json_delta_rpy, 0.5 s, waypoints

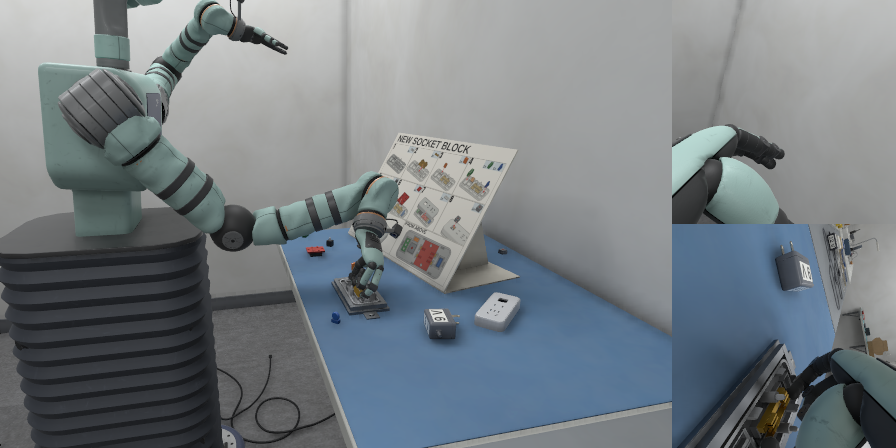R 456 -307 13, -44 0 -90, 1 -100 0, 24, tips 13 14 91, 13 64 91, 6 37 58. L 404 357 498, 84 -33 -42, -34 -94 7, 81, tips 13 10 103, 18 -89 104, 3 -89 105. Base. Camera 248 -1066 373, 21 94 -28, 98 -22 -1

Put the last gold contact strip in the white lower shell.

{"right": {"position": {"x": -0.4, "y": -0.9, "z": -0.2}, "grip": 0.31, "thumb": {"thumb_x": 0.1, "thumb_y": -1.3, "thumb_z": -0.2}, "index": {"index_x": 0.1, "index_y": 1.2, "index_z": -0.2}}, "left": {"position": {"x": 0.0, "y": -0.1, "z": 0.0}, "rotation": {"roll": 0.0, "pitch": 0.1, "yaw": 0.0}}, "base": {"forward": 0.0, "left": 0.1, "turn_left": 0.0}}
